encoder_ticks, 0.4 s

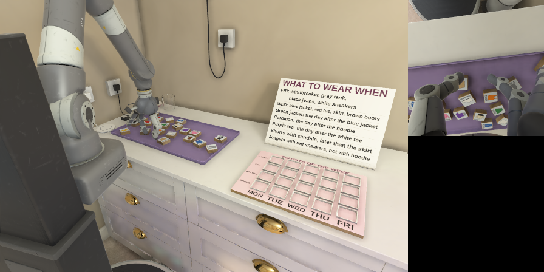R joints -18 26 -17 123 8 37 -85, 503 31 60, 1 3 -100, 45 89 3, 51, tips 0 -38 176, 30 125 157, 0 36 178, -30 125 157. Torso joints 732. Base. Camera -382 -500 533, 85 26 -45, 27 -96 -4
1840,2347,1850,3451,2144,2468,1079,51,0,-38,176,30,125,157,0,36,178,-30,125,157,732,0,0,2048

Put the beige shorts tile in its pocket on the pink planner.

1873,2351,1853,3440,2142,2476,1049,51,0,-38,176,30,124,157,0,36,178,-30,124,157,732,0,0,2048
